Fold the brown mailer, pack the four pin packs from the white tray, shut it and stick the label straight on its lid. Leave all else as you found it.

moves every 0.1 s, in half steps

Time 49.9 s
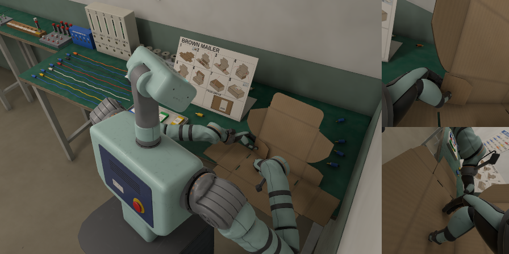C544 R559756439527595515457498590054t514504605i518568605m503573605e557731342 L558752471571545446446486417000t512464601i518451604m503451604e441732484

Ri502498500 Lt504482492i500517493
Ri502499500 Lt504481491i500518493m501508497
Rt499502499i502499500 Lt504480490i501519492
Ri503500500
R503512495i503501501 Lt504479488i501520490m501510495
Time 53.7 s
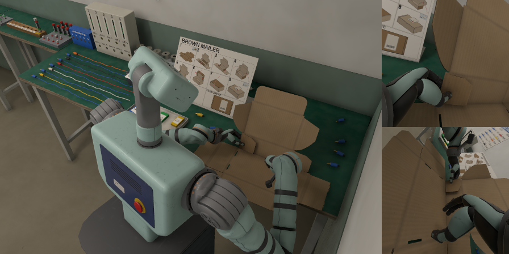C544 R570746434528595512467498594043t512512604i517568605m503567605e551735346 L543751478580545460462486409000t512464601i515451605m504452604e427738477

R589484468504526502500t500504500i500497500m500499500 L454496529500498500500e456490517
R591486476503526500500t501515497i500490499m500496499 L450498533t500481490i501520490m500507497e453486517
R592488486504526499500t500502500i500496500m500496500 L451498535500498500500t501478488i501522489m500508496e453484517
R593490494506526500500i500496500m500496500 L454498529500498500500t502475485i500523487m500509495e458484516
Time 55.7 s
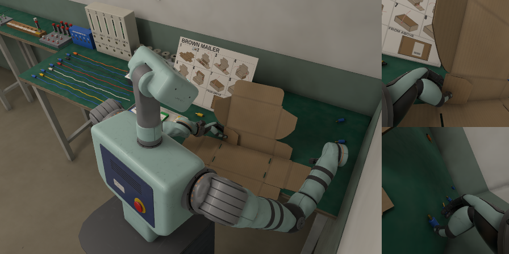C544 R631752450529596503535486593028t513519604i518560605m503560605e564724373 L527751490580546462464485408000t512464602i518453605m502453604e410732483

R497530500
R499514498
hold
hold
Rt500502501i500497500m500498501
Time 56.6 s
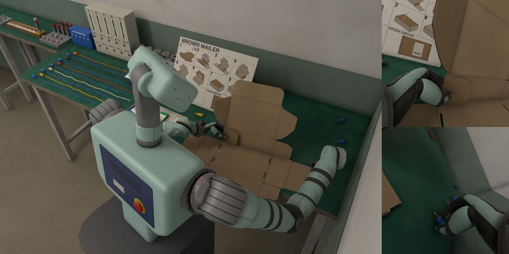C544 R631756450529596503535486593020t512523605i518554606m503556606e563724373 L527751490580546462464485408000t512464602i518453605m502453604e410732483

Rt501506500i500494500m500494500
Rt501503499i500498499m500499499
Rt502507498i500496498m500499499
Rt502512496i499493497m500498498
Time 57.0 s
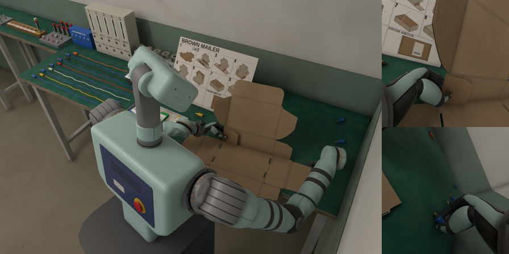C544 R631756450529596503535486593012t512526605i518550605m503551605e563724373 L527751490580546462464485408000t512464602i518453605m502453604e410732483

Rt502514495i499491497m500496498
hold
Rt502508498i500493498m500498500
hold
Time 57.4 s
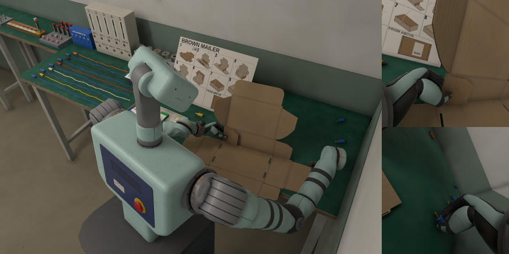C544 R631756450529596503535486593010t512528604i517550605m503551605e563724373 L527751490580546462464485408000t512464602i518453605m502453604e410732483

hold
hold
R487464482
R471436461
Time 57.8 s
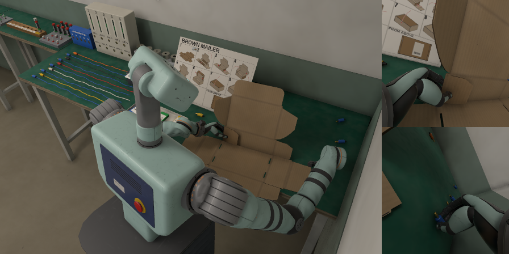C544 R630753449529596503535486593010t512528604i518550605m503550605e563725371 L527751490580546462464485408000t512464602i518453605m502453604e410732483

R457450439t501510497m500497499
R447476421t501511496i499492497
R445496415t502513496i499491497m501497498e460538426
R447508418m501496498
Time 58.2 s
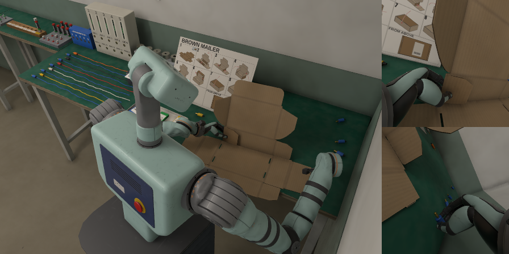C544 R619747433530595504535485593009t512528604i517550605m503550605e556732356 L527751490580546462464485408000t512464602i518453605m502453604e409732483

R459524438
R472536458
R484536479t502510497i500492497m500497499 Li498524487m502511495
R493526492t501506498i500495498m500498499
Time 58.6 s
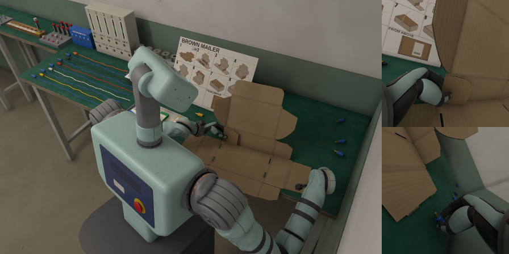C544 R613753424530595504535486593009t512528604i517550605m504550605e549737347 L527751490580546462464485408000t512464602i518453605m502453604e410732483

R497512497t500502500i500498500m500499500
R497502497t500499500i500501500m500501500 Lt500475486i499522488m502510495
Ri500501500 Lt499481490i500517491m502507496
R499498498t500499500i500502500m500502500 Lt499480490i499518491
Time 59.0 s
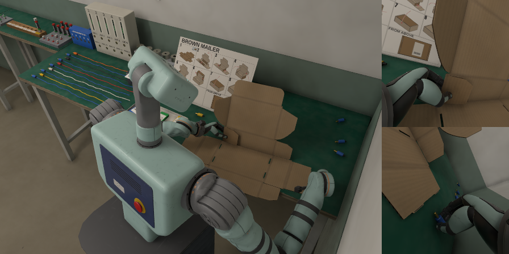C544 R612756423529595503535486593012t512526605i518551606m504551605e548737346 L527751490580546462464485408000t512465602i517453605m504453604e410732483

Rt500498500i499502500m500503500 Lt500476487i500520489
Rt500494500i499506500m500506500 Lt501473484i499522487m500509495
Rt501492500i500506500m500506500 Lt502471483i498523487
Rt501492500
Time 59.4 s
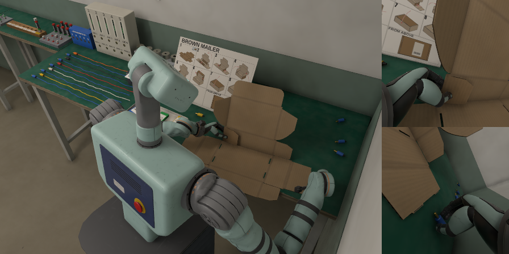C544 R613756423529596503535486593021t511523604i517557606m504557605e548737346 L527751490580546462464485408000t512465602i518453604m503453604e410732483

Rt502493500 Lm501510495
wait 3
Rt502497501
hold
Rt502498501
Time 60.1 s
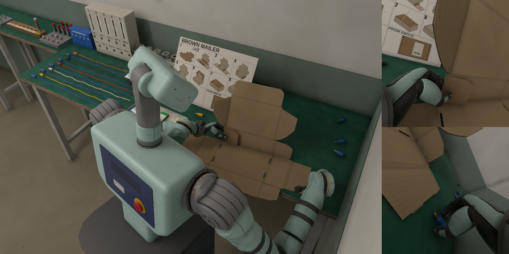C544 R613756423529596503535486593027t512519604i517559606m504558605e548737346 L527751490580546462464485408000t512465602i518453605m505453604e410732483

hold
hold
R499462498t502498501
R493430504501500502500t502495501i500503500m500504501
R460444519501500507500t500493500i500509500m500509501
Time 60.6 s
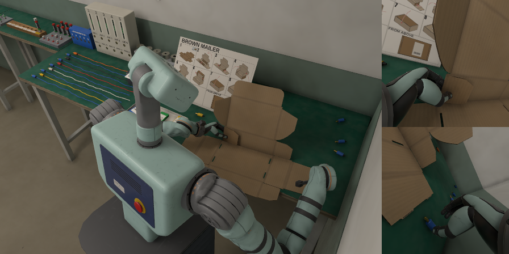C544 R611747424528596504535486593032t514516605i517560606m504561605e551735347 L527751490580546462464485408000t512465602i518453605m505453604e410732483

R427472535501498513500t499491499i500511499m500511500e488512529
R412484542500496516500e481516536
R408488543500496518500i500504500e481514536
R408490543500496518500e478512538
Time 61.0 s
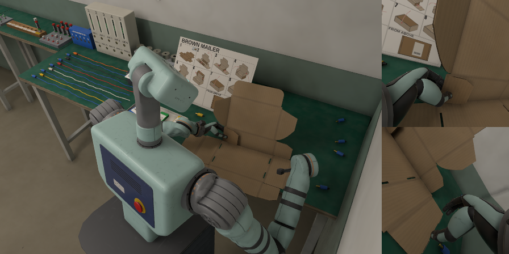C544 R591745434516599505534490593049t513508604i517570605m504570605e547738353 L527751490580546462464485408000t512465602i518453605m505453604e410732483

R409492542502496517500
R409496542502496517500
R409502542500496518500
R409508542500498518500
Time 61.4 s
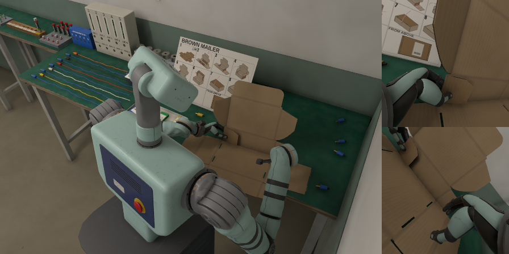C544 R571745444503600505533494594050t513508604i517570606m504570605e541741361 L527751490580546462464485408000t512465602i518453605m505453604e410732483

R409512539500498518500e474508525
R414524538500496518500e484506512
R423536533502496517500e490504504 Lt502478488i499518491m499507496
R447536522502496517500e493504498 Lt500492497i500506498m500503499
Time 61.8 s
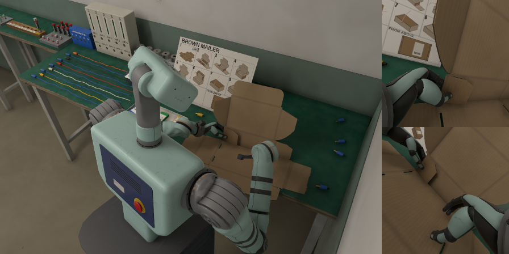C544 R553752452490599505532498595050t513508604i517570606m504570605e536743364 L527751490580546462464485408000t512465602i517453605m504453605e410732483

R472534511500496516500e495502497 Lt500501500i500499500m501500500
R490532504501498510500 Lt500501500m501499500
R497526500 L499498496502496499500t500501500i500499500m500498500
R499520496 L495496488502484499500t500502500i500499500m500498500
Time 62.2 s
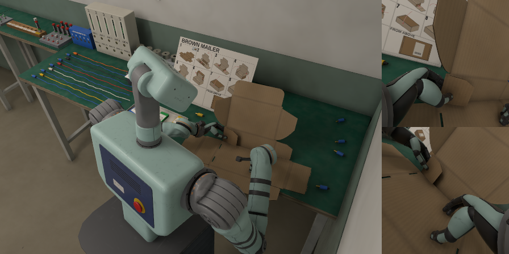C544 R550756454484599506531499595050t513507604i517570606m504569604e535743363 L527751490581545463465486407004t512467603i518450605m505450605e410733482

Rm500502502 L488492486501472502500t500507500i500495499m500495499
Rt500500501 L467484502502476511500t500515501i500489499m499489499e491520465
R500518497t500500501 L448478516505488524500t501509501i500496499m499497499e477490510
Rm499502503 L442482503511500530500t501508501i500494500m498494499e469478522
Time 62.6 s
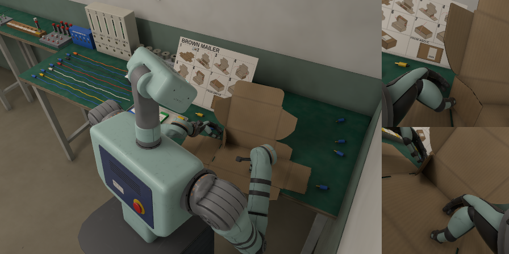C544 R550756453484599506530499595049t513508604i517570606m504570604e535743364 L518748491579556477481486403025t512479604i518441605m504441605e407737475

Rm499502503 L443486478515510529500t501509501i500492500m499492500e467478520
L449488460518514530500t500511501i500490501m500490501e472484514
L456490453516516531500
Rm500503503 L471490443516518531500i500497500
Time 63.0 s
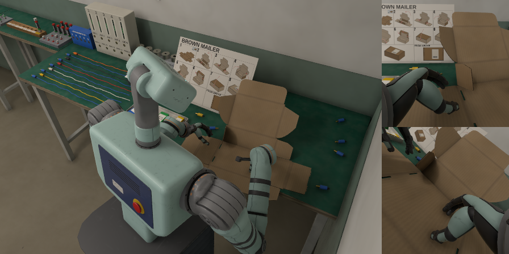C544 R550756453485599507530498595049t512508605i517570606m503569604e535743364 L507747482562575478473494404045t512489605i518431606m504432606e402733478

R500516497t500497500i500503500m500507503 L489494435516516531500m500499500
R500498497t500496500m500508503 L517496437516516531500
R506478495498500504500t500502500i500497500m500500502 L542496445515516529500e597530484
R538460488501508510500t500505500m500495500 L557498456515516529500e613522484
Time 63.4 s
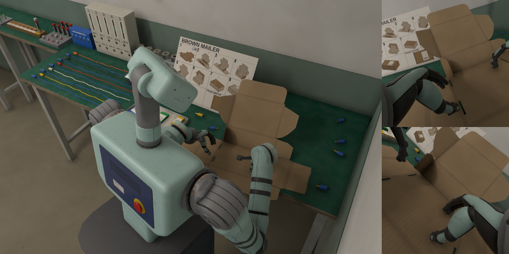C544 R552753453483598506531500595051t512507605i517570606m503572607e536743364 L511747469542589482463499407046t512490605i518431605m504431605e416739474

R571450481503516516500t500505500m500495499 L563500463517516528500e613514481
R585456479504520517500t500505500i500496500m500494499 L569514469515518527500e600500490
R589464483506520516500t500501500i500499500m500498499 L567528476511518522500
R590478493505520514500t501515497i500490498m500493498 L548530485511518519500
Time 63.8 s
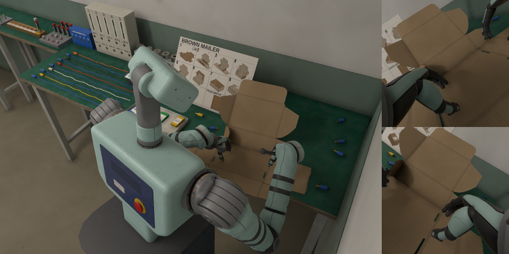C544 R571745449471595513545501589041t513512605i517566606m503566605e545739365 L525752464522597488451500413046t512490605i518431605m504431605e438740472

R591490501503520516500t500501500i500498500m500499500 L526528493510518518500
R590498512503520516500t500508499i500494499m500497499e531478526 L510528499
R588506522505522514500t500495501i500503501m500502501e526478536 L500526500501504502500
R578512538505522514500e525474544 L496520498
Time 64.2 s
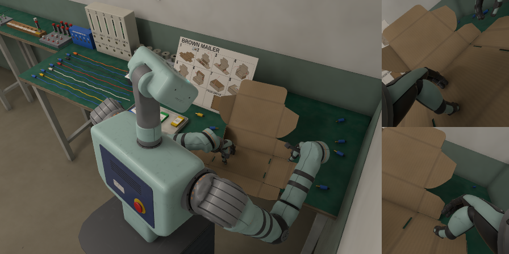C544 R590745453461590521558506581033t513517604i517563605m503564605e552734370 L528756463515598492445501417045t513489605i518431605m504432604e442738473

R569518554505522514500e523468554
R552524569505520514500t500498500e516468561
R530528574505520514500 Lm499500502
R493530562505522514500
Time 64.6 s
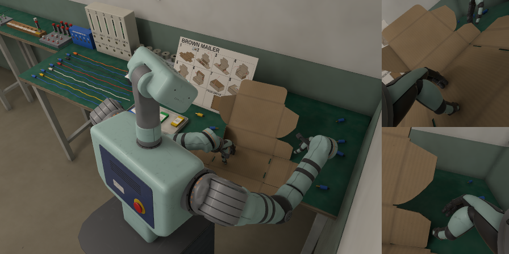C544 R600751468453583531568512572038t513514604i517565606m503565606e557726383 L528756463515599491445501417046t513490604i518431605m504432604e442738474

R465526542505520512500
R469514522502512506500
R484504509 Lm499498503
hold
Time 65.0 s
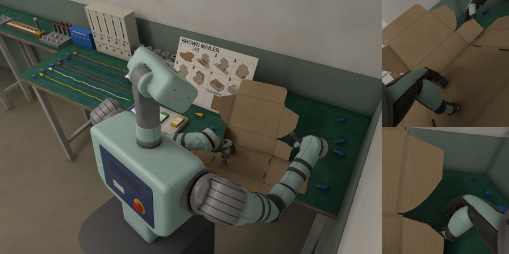C544 R595754472452580536573514567037t512515604i517565606m503565606e553728385 L528756463515599492445501417046t513490604i518431605m504432604e442738474

hold
Rt501498501 Lm499498503
hold
R497498500504498505500
R492500497512496514500t501499500 Lm499497503
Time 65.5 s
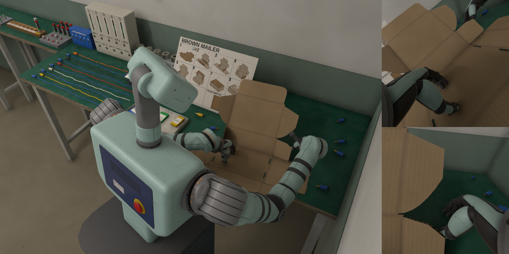C544 R595754472451579536572514568039t513513605i517565606m503565606e553728385 L528756463515599492445502417046t513490605i518431605m504432604e442738474

R489500494517492517500
R488500495519490518500 Lm499497504
R482496479516494518500t500500499
R471488454514498517500 Lm499496504
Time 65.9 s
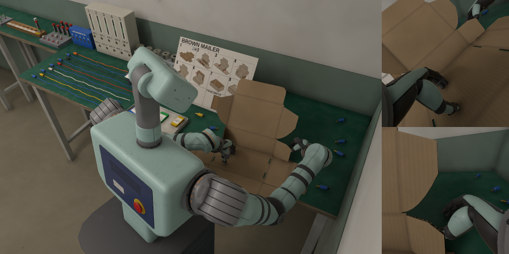C544 R591753469439567543566514573039t513513605i517565606m503565606e551730382 L528756464515599492445502417046t513490605i518431605m504433605e442738474

R460484448513500515500t500500499
R449488460512500514500e473532444
R443494481512500514500t499499500e473526457 Lt499500500
R443500502512500514500e477520470 Lm499495503
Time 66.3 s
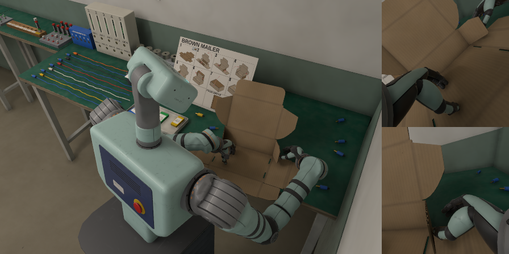C544 R580751461433556549565514574037t513515604i517565606m503565606e544738371 L528756463516599493445503417046t513490605i518431605m504432605e442738474

R448502516510500515500t500500501i500497499m500499499e483512483
R457502521509498513500t501509499i500492499m500496499e488508495
R469502522508498509500t502519496i500487497m500493498e494502500
R471500525e500500503 Lt499501499m499494502
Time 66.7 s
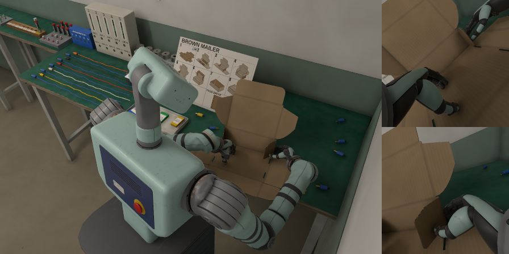C544 R572751464428546553564514575027t513522603i517563605m503561604e542740368 L528756463515599493445503417046t512490605i518431605m503433605e442738474

R474498525t501512497i500486497m500495499e501498507
R483498517500498500500t501508498i500490498m500494499
R489498512500496500500t501507498i500490498m500494499 Lm499494503
R492498509t501506499i500490498m500495500
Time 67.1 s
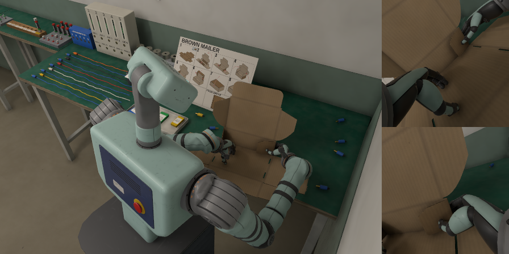C544 R569751468427545551563514577006t513535600i517552603m503554603e542739370 L528756463515599493445503417046t513490604i518431605m503432604e442738474

R494498508t502507498i500489497m500495499 Lt499500501m499493504
R494498505500498500500t502508497i500490497m500495499
Rt502510496i500488496m501495499 Lt500500501
R494498505499498498500t502511496i499487496m501494499
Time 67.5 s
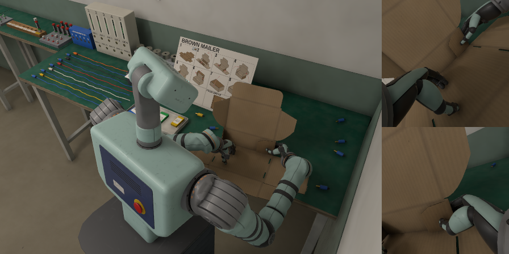C544 R568751469426545551562514577002t513536600i518550604m503552603e542739370 L528756463515599493445503417046t512490604i518431605m503432605e442738474

R498496501t501505498i499494498m500497499
R508494493500498500500t500500499i500501500m499501500
R527488485495500494500t500499500 Lm500492503
R551478477488506484500t500499500i500502499m500502499
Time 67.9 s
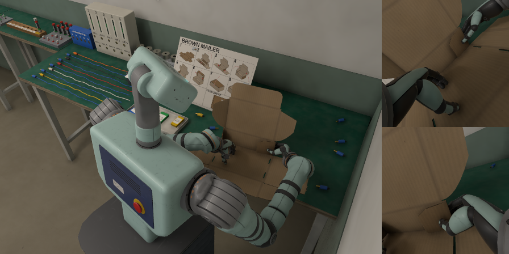C544 R571750467427547549562514577005t512535600i518552604m503553604e545738369 L528756463516599493445503417045t513490605i518431605m504432605e442738474

R554476461487502479500t500498500i500502499m500502499 Lt499501500
R538478443493494480500t500497500i500502500m500503499
R522476433499488480500t500490502i500506501m500505501 L497508500t499505500i500497500m499488503
R509470431501484480500t500488503i500506501m500505501 L497488500
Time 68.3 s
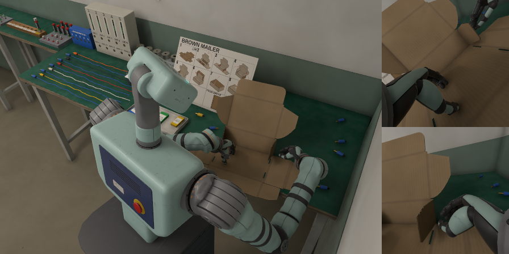C544 R580746455434561545562509578012t512531601i518555604m503556603e551736361 L527756463515599492445502417047t513491605i518431605m504431606e442738473

R496462432501484480500t500488503i500506501m500504502e509496447 L496464498m499488502e511502491
R483456435501484480500t500492502m500503501e505496448 L490444495t500501500m500498499e515504481
R478462450501486486500t500495501e506494461 L484434490t500499500m500506498e519508467
R486480475i500501500 L482432489m500507498e525508459
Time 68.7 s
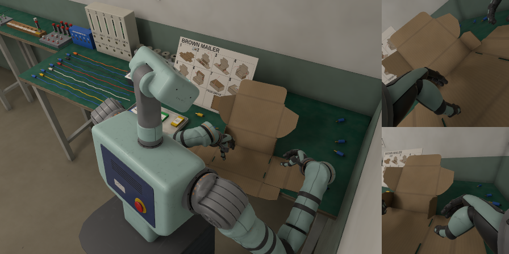C544 R578738442439569538553500584029t512519604i518561605m503561605e552735349 L526745462515598491445500417055t512494605i518428605m503423607e445740469

Rt501498500 L489450494m500505499e522506465
L496478498e511502482
Le505500496
hold
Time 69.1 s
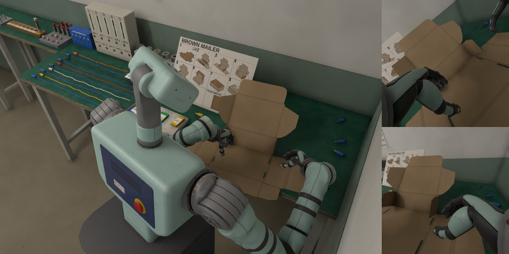C544 R578738441439569538553500585031t513517604i518561605m503561605e553735349 L525739461515598491445500417052t512493605i518428605m503428606e448740464

hold
L493484517502500499500t500496500i500506500m500506499
L493472535502502496500t500490499i500512500m500511499e497490530
L493470541502504496500t500489500i500512500m500512500e494480551
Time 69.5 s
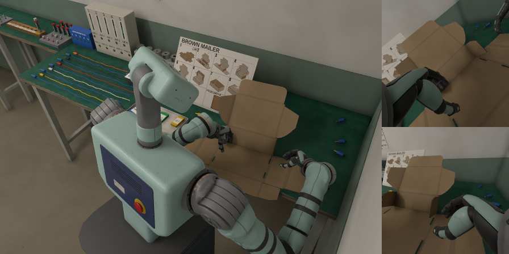C544 R577738441439569538553500585031t513517604i518561605m503561605e553735349 L524736465516598491444502417043t512489605i518434605m503433605e448740466

L491470542502504496500t500489500i500507500m500510500e492476558
L493470541500504494500t500497500i500505500m500505500e491478550
L493470541500504494500t500497500m500503500e492482539
L493468541503502495500t501497500e492484533
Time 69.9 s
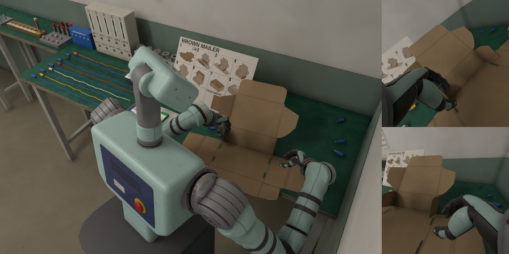C544 R577738441439569538553500585031t513517604i518561605m503561605e553735349 L524731473519598491442504419026t512481604i518442605m503442605e446735477

L493468541503502495500t501487497i500508498m500505499
L493470541502504496500t500498500i500501500m500501500
L493472538502504496500i500498500m500499500
L496482522i500496501
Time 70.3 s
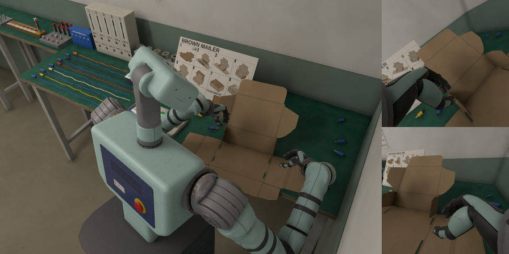C544 R577738441439569538553500585031t513517604i518561605m503561605e553735349 L523724483522597492440508420018t513476604i518445605m503444605e444732483

hold
hold
hold
B496499505
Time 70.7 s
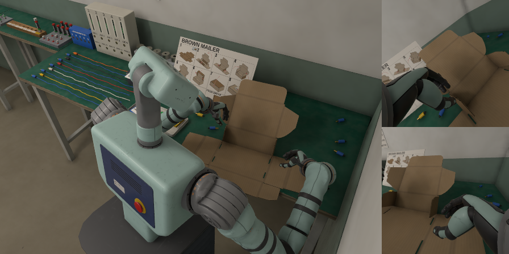C544 R577738441439569538552500585031t513517604i518561605m503561605e553735349 L523723484523597493440508420022t512478605i518443605m503443605e444731484

B485496519
B470493536
L491490489 B460491549
B457490553
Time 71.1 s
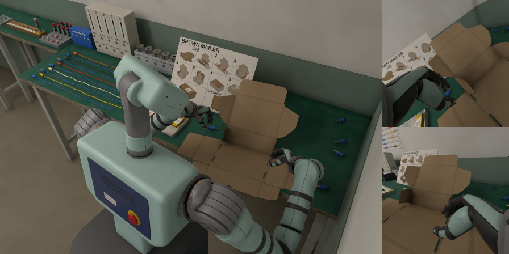C544 R562738442435569530542500591031t513517604i518561605m503561605e550735347 L503723479524597496450508414022t512478605i518443605m503443605e429732471

B461490548
B471493535
B487497517
hold
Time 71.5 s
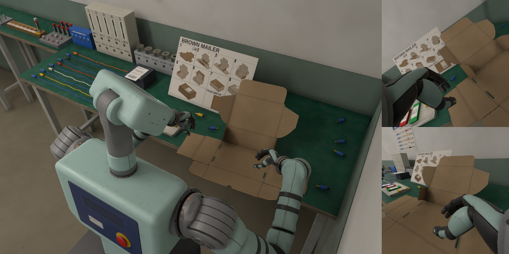C544 R552737442432569525534500594031t513517604i518561605m503561605e547735347 L489722472524597498458509410022t512478605i518443605m503443605e413731457

hold
hold
hold
hold
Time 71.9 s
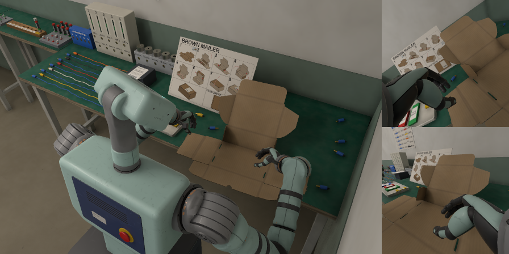C544 R552738443432569524534500594031t513517604i518561605m503561605e547735347 L490723474524597497457508410022t512478605i518443605m503443605e413731457

hold
hold
hold
hold
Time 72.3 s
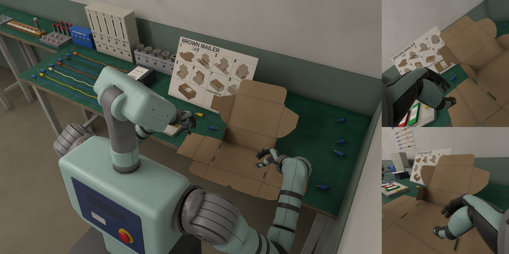C544 R553738443432569524534500594031t513517604i518561605m503561605e547735347 L490723474524597497457508410022t512478605i518443605m503443605e413731457

R490500482505502485500t500501500 L523504493
R481506466512504471500t500504500i500498500m501499500 L549512489498500501500
R477508462514506467500t500501500i500499500 L559512488497500503500
R477508464514506467500t500504500i500498500m500498500 L560512490
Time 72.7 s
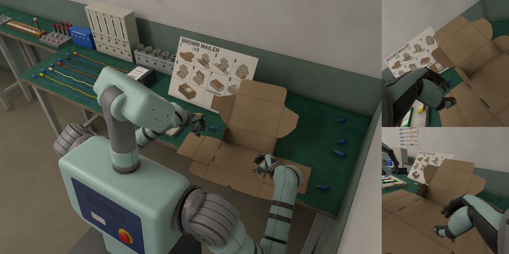C544 R550740437449580533536485592028t513519604i518560605m504560605e541739340 L501726472522597496458506410022t512478605i518443605m503443605e420730457

R475508466514506467500t500499500i500501500m500500501 L559514491498500501500
R472506468512504465500m500501500e434524464 L559512488
R470504468511504467500m500501500 L559510486498502501500e542474511
R470504468512506468500 L558510487497502503500e537462524
